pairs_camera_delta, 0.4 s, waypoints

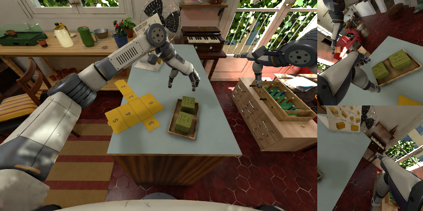R 363 -131 515, 0 52 85, 0 -85 52, 96, tips -19 -24 108, 27 145 95, 4 153 102, -17 145 97, -39 125 83. L 101 -83 522, 9 65 75, -96 -13 23, 88, tips 15 5 125, 21 -98 125, 4 -99 125, -12 -99 122, -28 -98 106. Base. Head 0 49. Camera 1343, 0 -66 -75

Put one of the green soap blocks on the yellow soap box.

R: position x=+0 y=+0 z=+0 thumb thumb_x=+0 thumb_y=+0 thumb_z=+0 index index_x=+1 index_y=+1 index_z=-1 middle middle_x=+0 middle_y=+0 middle_z=+0 ring ring_x=+0 ring_y=+0 ring_z=+0 little little_x=+0 little_y=+0 little_z=-1 | L: position x=+19 y=+8 z=-6 rotation rx=-0.5 ry=-4.5 rz=+2.7 thumb thumb_x=+0 thumb_y=+0 thumb_z=-1 index index_x=+0 index_y=+1 index_z=+0 middle middle_x=+0 middle_y=+0 middle_z=+0 ring ring_x=+0 ring_y=+0 ring_z=+0 little little_x=+0 little_y=-1 little_z=+0
